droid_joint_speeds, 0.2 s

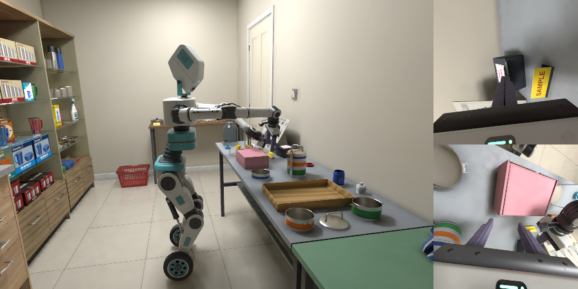R joints 93 27 -98 50 -60 77 12, 623 -160 153, 2 42 -91, -13 90 42, 71. L joints 89 -2 -130 56 -141 58 23, 752 98 92, 84 27 -47, -45 -14 -88, 0. Torso joints 344. Base. Camera 179 -1843 558, 5 97 -22, 100 -6 -3

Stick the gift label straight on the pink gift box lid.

[0.00, 0.01, 0.00, 0.01, 0.00, 0.00, 0.00, 0.45, 0.08, 0.02, 0.03, 0.07, 0.04, 0.03, -0.04, 1.00, 0.000, 0.000, 0.000, 0.00]
